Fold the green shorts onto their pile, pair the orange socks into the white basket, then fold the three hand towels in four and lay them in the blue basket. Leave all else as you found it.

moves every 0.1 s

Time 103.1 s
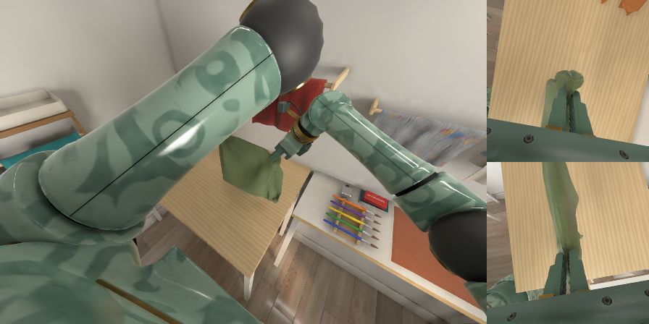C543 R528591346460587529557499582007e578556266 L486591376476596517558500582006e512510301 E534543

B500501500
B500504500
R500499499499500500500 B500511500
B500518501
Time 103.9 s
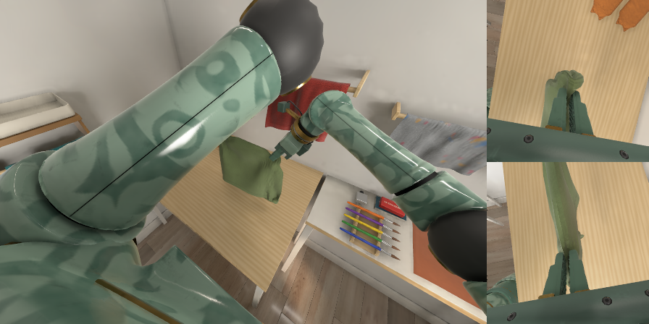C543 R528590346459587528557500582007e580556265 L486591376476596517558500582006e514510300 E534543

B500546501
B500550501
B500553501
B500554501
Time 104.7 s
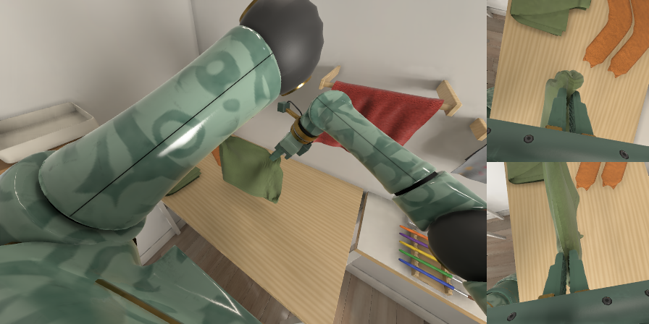C543 R528591346459587528557500582007e581556264 L486591376476596517558500582006e515510299 E534543

B500552502
B500549502
B500545501
B500540501
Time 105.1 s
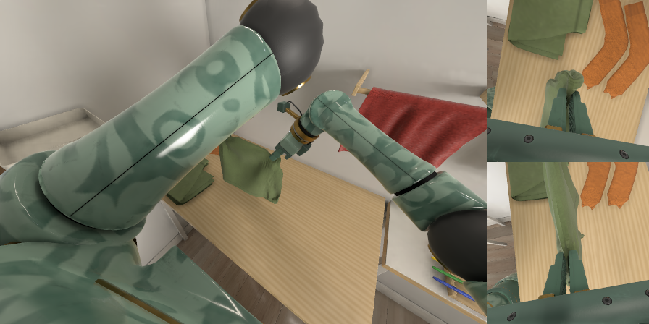C543 R528591346459587528557500582007e580556264 L486591376476596517558500582006e515510299 E534543

B500535501
B500530501
B500524500
B500517500
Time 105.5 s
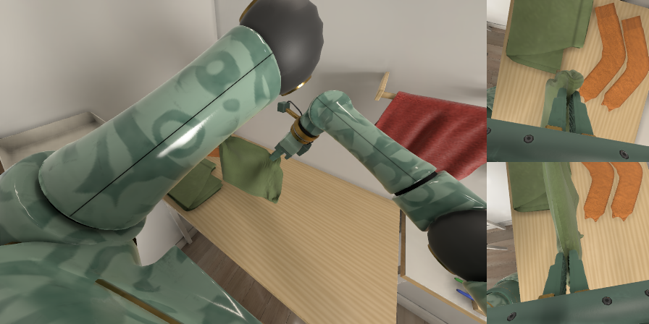C543 R528591346459587528557500582007e579556265 L486591376476596517558500582006e514510300 E534543

B500510500
B501505503
B503509513
B506521530
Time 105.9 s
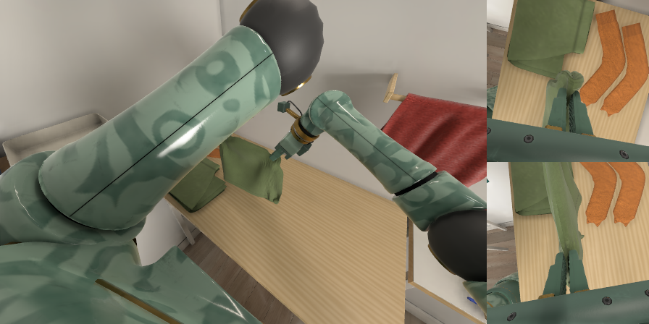C543 R527590346459587529557500582007e578556265 L485590376476595517558500582006e513510301 E534543

B509534547
B511542558
B511544560
B510540555
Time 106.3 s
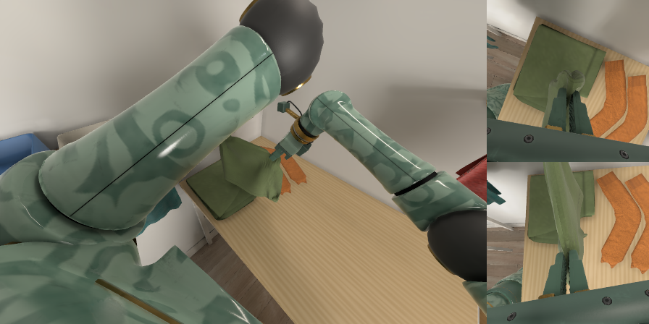C543 R528591346459587528557500582007e578556265 L486591376476596517558500582006e513510300 E534543

B508531544
B505519527
hold
hold
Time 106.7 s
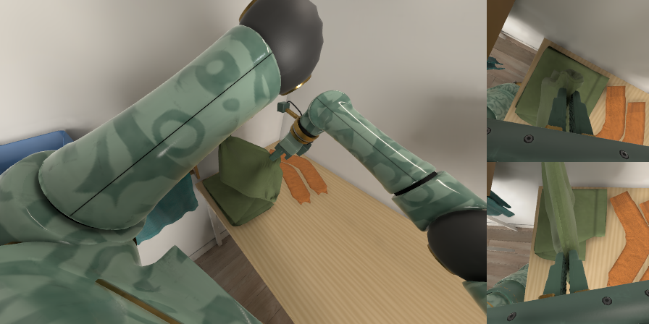C543 R528591346459587528557500582006e578556265 L486591376476596517558500582006e513510300 E534543

hold
hold
hold
hold
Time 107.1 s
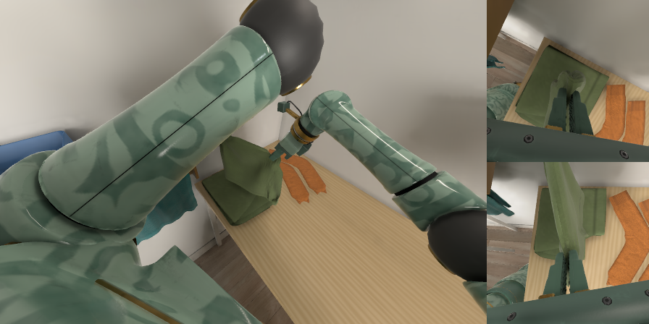C543 R528591346459587528557500582006e578556265 L486591376476596517558500582006e513510300 E534543

hold
hold
hold
hold
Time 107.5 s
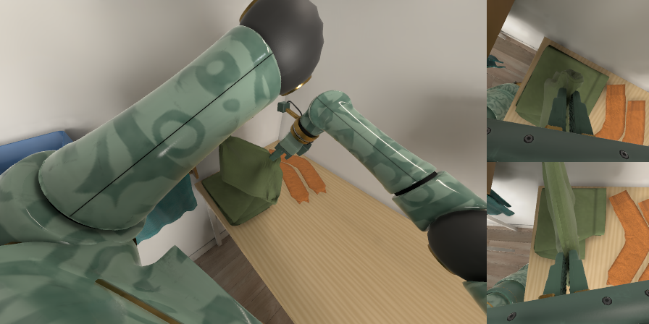C543 R528591346459587528557500582006e578556266 L486591376476596517558500582006e512510301 E534543

L500499499500500500500
R500499499 L500499499
hold
hold
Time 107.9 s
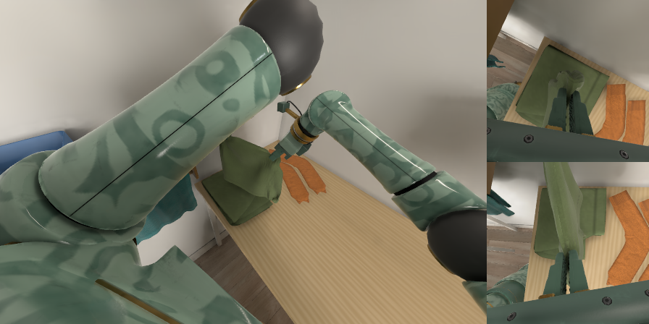C543 R528591346459587528557500582006e578556266 L486591376476596517558500582006e512510301 E534543

hold
hold
hold
hold
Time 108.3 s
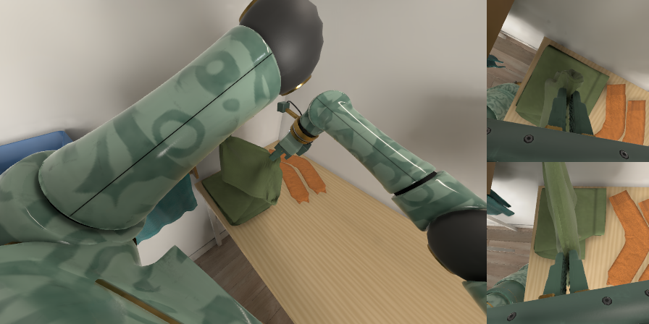C543 R528591346459587528557500582006e578556266 L486591376476596517558500582006e512510301 E534543

hold
hold
hold
hold
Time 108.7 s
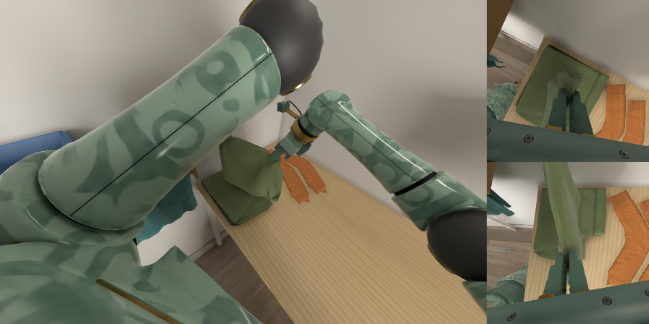C543 R528591346459587528557500582006e578556266 L486591376476596517558500582006e512510301 E534543

hold
hold
hold
hold
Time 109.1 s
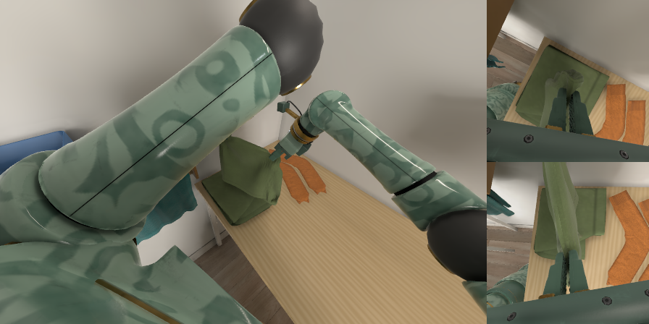C543 R528591346459587528557500582006e578556266 L486591376476596517558500582006e512510301 E534543

hold
hold
hold
hold
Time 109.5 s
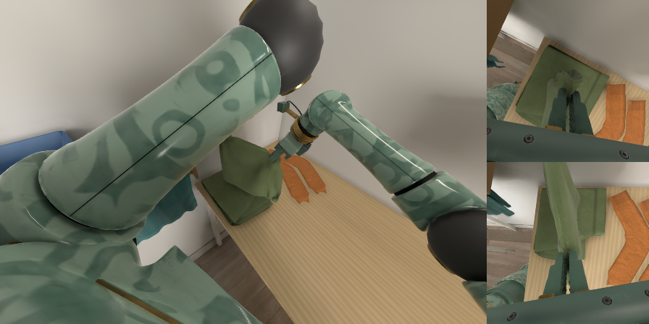C543 R528591346459587528557500582006e578556266 L486591376476596517558500582006e512510301 E534543

hold
hold
hold
hold
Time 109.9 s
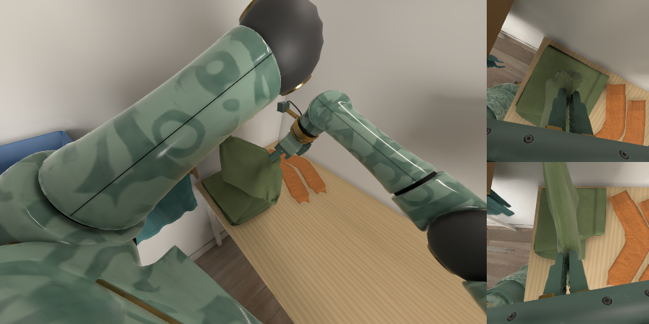C543 R528591346459587528557500582006e578556266 L486591376476596517558500582006e512510301 E534543

hold
hold
hold
hold
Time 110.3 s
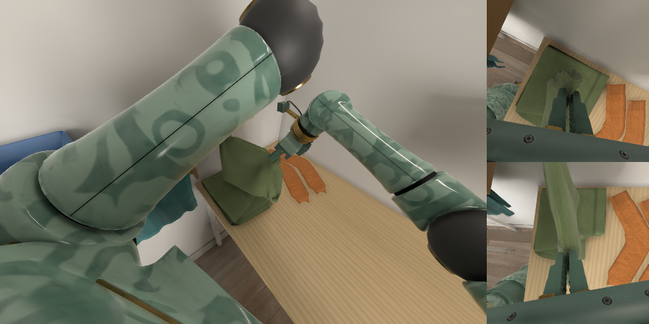C543 R528591346459587528557500582006e578556266 L486591376476596517558500582006e512510301 E534543

hold
hold
hold
hold
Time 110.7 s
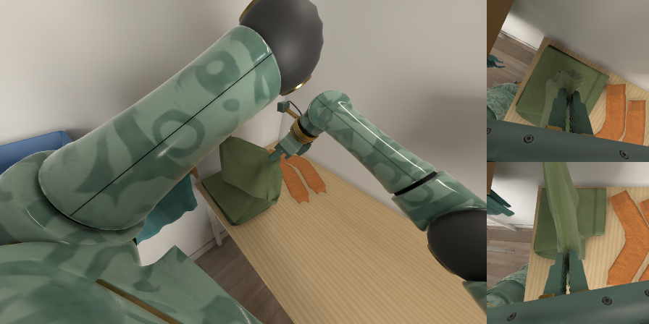C543 R528591346459587528557500582006e578556266 L486591376476596517558500582006e512510301 E534543

hold
hold
hold
hold
hold
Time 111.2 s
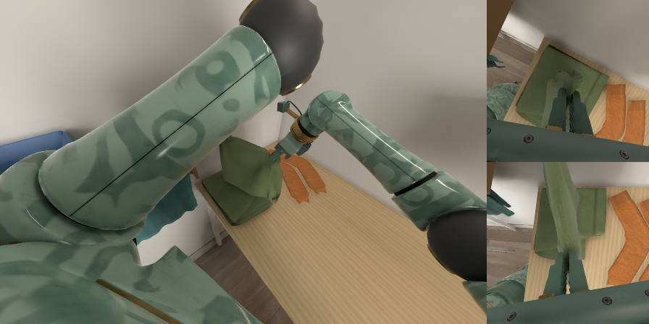C543 R528591346459587528557500582006e578556266 L486591376476596517558500582006e512510301 E534543

R503499502 L503499504
R505499506501501500500 L507499509501501501500
R508499510501502500500 L511499514501502501500
R510500513501503500500 L515499518501503501500
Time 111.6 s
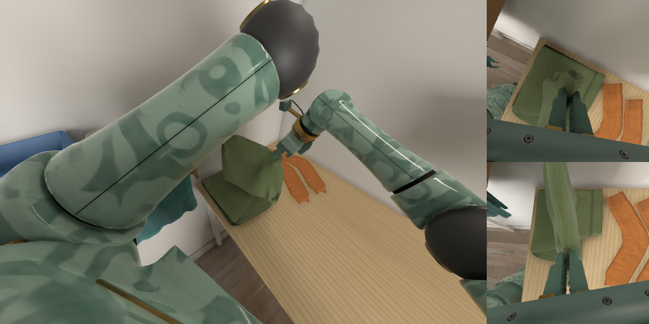C543 R529591348459587529558500581006e577556266 L488591379476595518559500581006e512512303 E534543

R511500515502504500500 L517500522501503501500
R512500517502504500500 L519500525502504501500
R512500518502504500500 L520501526502504501500e492514517
R511500518503505499500 L519502526502504501500e490515518
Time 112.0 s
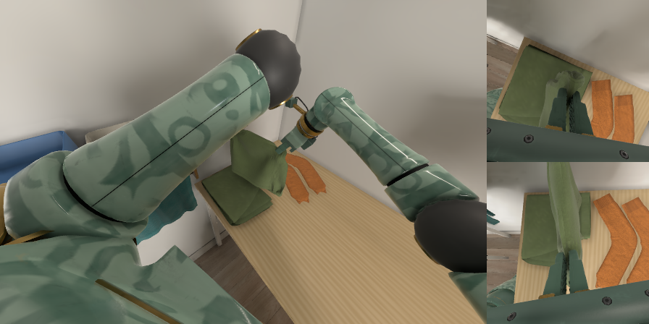C543 R535591356461586534563498578006e572553268 L497591390475595520564500577006e510518309 E534543

R509501516503505499500 L517502524502505501500e491517516
R508502514503505500500 L515501522502505501500e490517517
R506502512503505500500 L513502519502505501500
R505502511503505500500 L511502517502505502500
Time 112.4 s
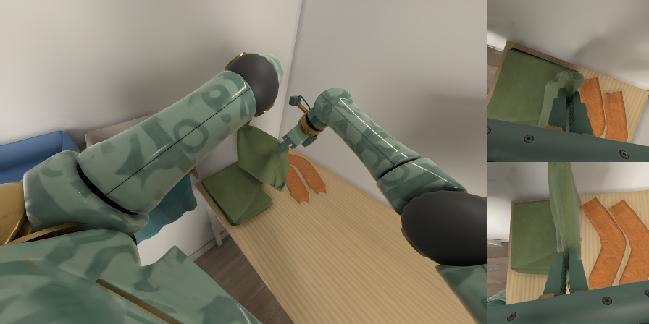C543 R538592362463584539568495573006e567551269 L503592399475594523568500573006e505526317 E534543

R504503510503505500500 L509504514502505502500
R503503508503504500500 L507504512503504501500
R503504506503505499500 L506504510503504501500
R502505504503505500490 L505504508502505501500
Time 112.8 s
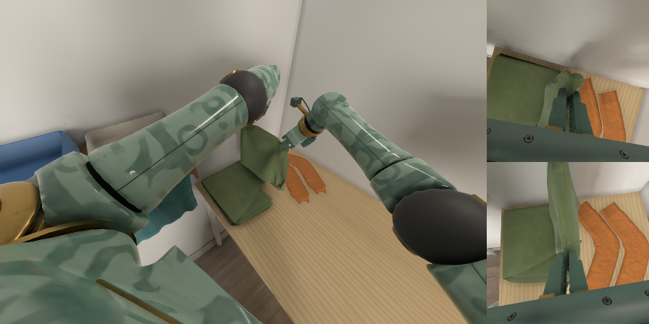C543 R540594367467583546574492567006e565551270 L507595406474592528574500568006e502533321 E534543

R501505503502505500500 L503505505502505501500
R501505502502504500500 L502506504502505501500
R499506499502503500500 L499506501
R497508497 L497508498501502501500
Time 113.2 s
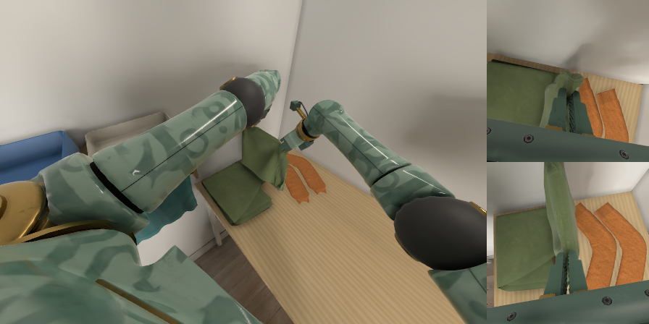C543 R540597368470581550578490562005e567554269 L508598408475592531578500563006e502535322 E534543

R493511494 L494511494
R490513491 L491513492
R488515489 L488514490500500500500
R487515488 L487515489
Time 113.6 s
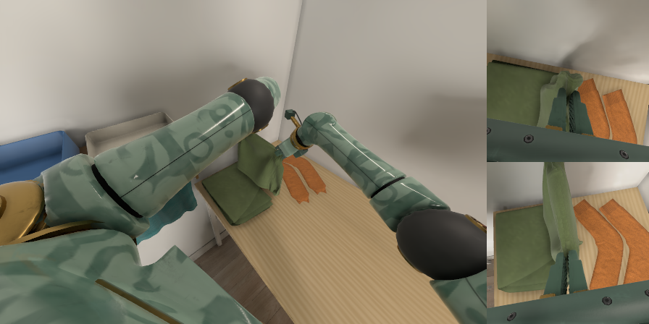C543 R537602365470581550578490562005e570560267 L505603406475591532578500562006e506534318 E534543

R487513489 L487513490
R489511490 L488511491
R492508492 L491508492
R494505494 L493505494
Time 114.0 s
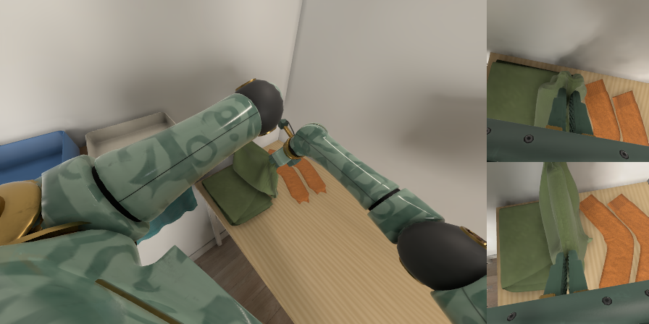C543 R531609361470581550578490562005e572564266 L499609401475591532578500562006e509534315 E534543

R497503497 L496502497
hold
R500499499
hold
hold
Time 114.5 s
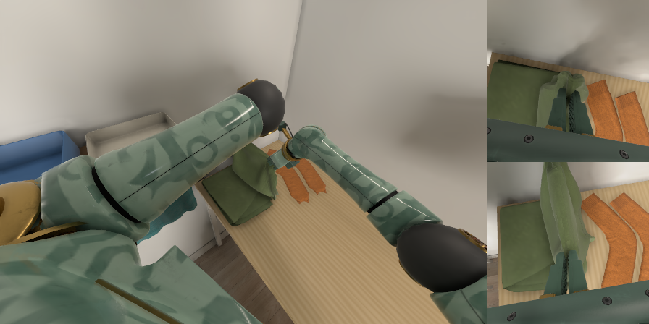C543 R530610360470581550578490562005e572565265 L499609400475591532578500562006e510534315 E534543

hold
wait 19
R498501498 L498501498
R496503497 L496503497
R495505495 L494505495
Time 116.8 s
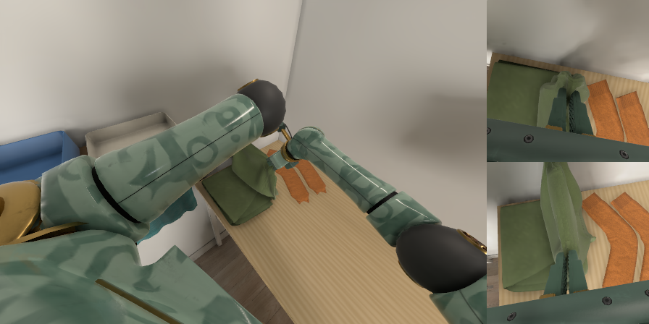C543 R529610360470581550578490562005e572566265 L498610400475591532578500562006e510534314 E534543

R493507493 L492507494
R491509492e504504497 L491509493
R490511491 L489511492
R489512490 L488513490
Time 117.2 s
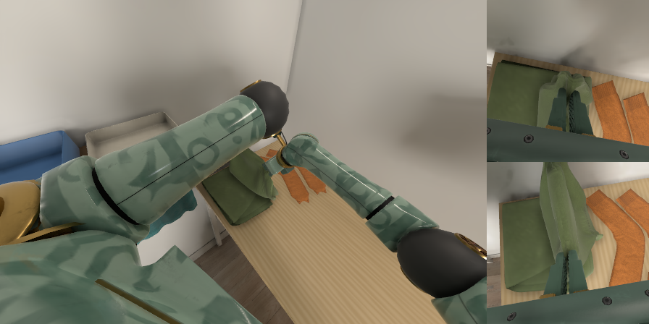C543 R526614357470581550578490562005e573568264 L495614397475591532578500562006e511534313 E534543

R488514489 L487514489
R487514489 L487514490
R487514490 L487514490
R488514490 L488515490
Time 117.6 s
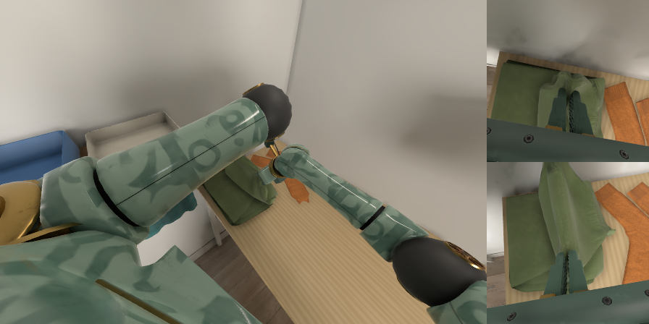C543 R521621353471581550578490562005e573572263 L489621392475591532578500562006e512535312 E534543

R487514489 L488515490499500501500
R488514489501500500500 L488514490498500502500
R488514490 L487515490498500503500
R489515490500500500500 L487515490498500503500
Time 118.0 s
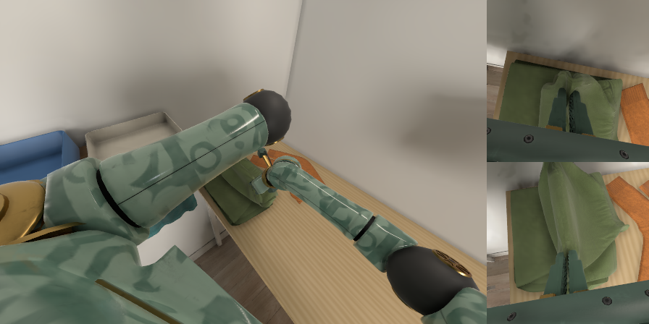C543 R515627348470581551578490562005e572576261 L483627388472591530578503562006e512538312 E534543

R488515490 L488514491499500503500
R487515490 L487515490498500502500
R488514490 L488515490498500502500e497507504
R488515490 L488515491498500503500e498508502
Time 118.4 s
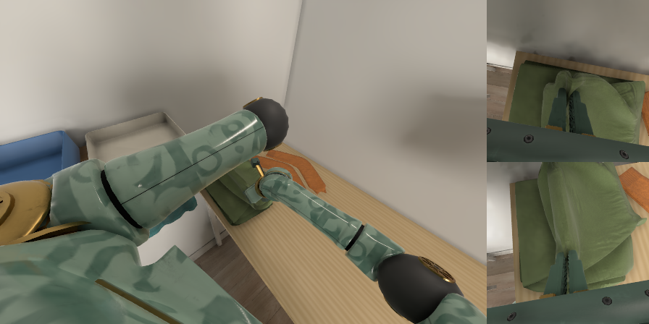C543 R510634344470581551578490562005e569581259 L478634384469591527578508562006e512541313 E534543

R488515490 L488515490498500503500e499510501
R488515489 L488515490498500504500e500512500
R488514490 L487515490497500505500
R488514490 L487515490496500505500
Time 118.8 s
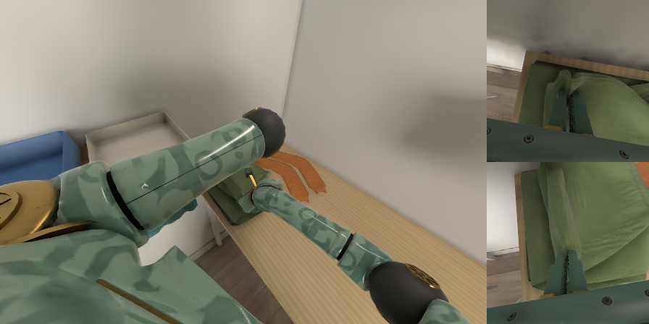C543 R505640340470581551578490562005e566585258 L474640380465591524577514562006e512546313 E534543

R488514490499500500500 L487514490496500505500
R488513490 L488513491497500505500
R489513491499500499500 L489513491497500505500
R491511492 L490511492497500505500
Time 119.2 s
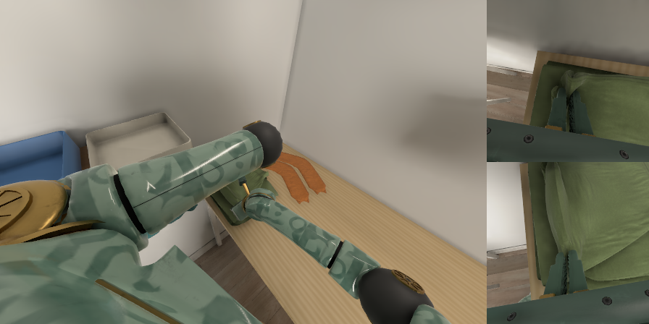C543 R499647336471582550578490562005e563588256 L468647376458589518576524561006e511553313 E534543

R493509493 L492509493497500504500
R495507494 L493508495497500503500
R496505496 L494508496
L495506497499500501500
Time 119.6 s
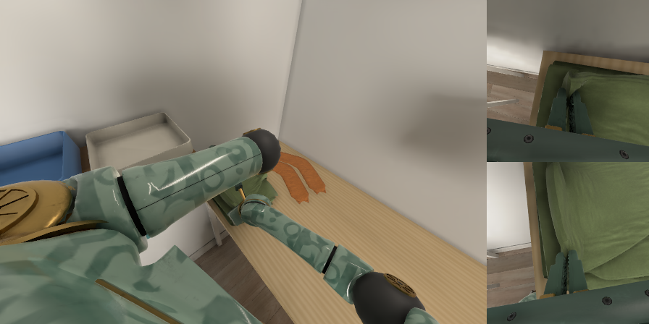C543 R497650334471582550578490562005e561590255 L466649374454587516575528560007e511556313 E534543

L496505497
hold
hold
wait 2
R499500499499501500510 L496502498499500501505
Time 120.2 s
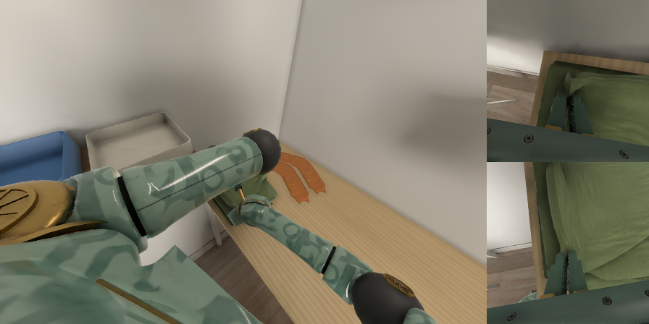C543 R497650334471582550578490562005e560590255 L465649374454587516575529560009e511556313 E534543

R498499499499501500519 L496500497499500501518
R497497498 L497498497
R496496497500500500504 L497497497499500500503
R492497494 L493497494498500502500
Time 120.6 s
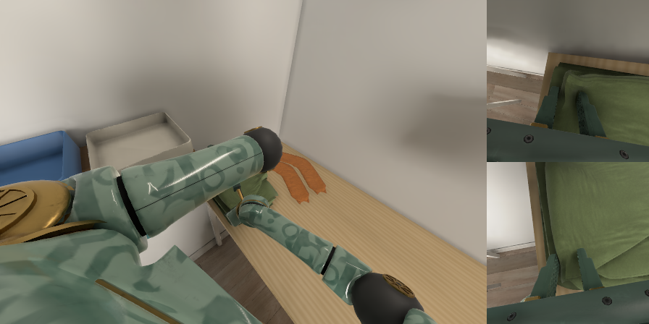C543 R495649332471582550578490562028e560590255 L464648373453587515575530559027e511555312 E534543

R488498490e498500500 L489497491498500503503
R488498490 L489498491498500503500
R492496492 L491497493498500503500
R498491494 L496492494498500502500
